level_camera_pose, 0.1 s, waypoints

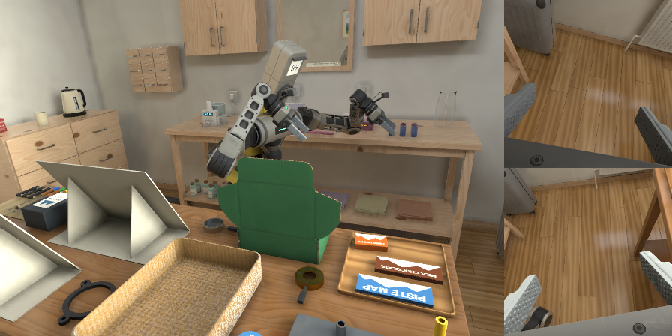R 166 312 1165, 69 71 -15, -22 0 -98, 110. L 609 401 1477, 68 68 -27, -36 0 -93, 110. Base. Camera 559, -2 35 94, 100 6 0
R541578541569571485478500402110 L652600619568568473464500407110 B500500500

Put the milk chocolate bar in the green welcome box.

R542578541570570485479500402110 B520500501
